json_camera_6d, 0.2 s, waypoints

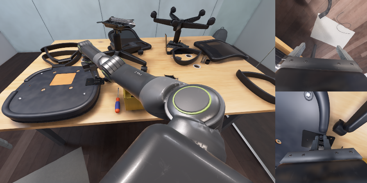R -290 -103 779, 0 69 72, 87 -35 34, 15. L -599 271 456, 0 69 72, -65 55 -53, 110. Camera 587, 0 -69 -72
{"right": {"position": [-0.290, -0.103, 0.779], "rotation": [-0.491, -0.631, 0.600, 0.871, -0.354, 0.341], "gripper": 0.015}, "left": {"position": [-0.599, 0.271, 0.456], "rotation": [0.763, 0.469, -0.445, -0.646, 0.550, -0.529], "gripper": 0.110}}

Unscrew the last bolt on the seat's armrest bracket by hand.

{"right": {"position": [-0.290, -0.104, 0.779], "rotation": [-0.291, -0.691, 0.661, 0.957, -0.209, 0.203], "gripper": 0.015}, "left": {"position": [-0.599, 0.271, 0.456], "rotation": [0.763, 0.470, -0.444, -0.646, 0.550, -0.529], "gripper": 0.110}}
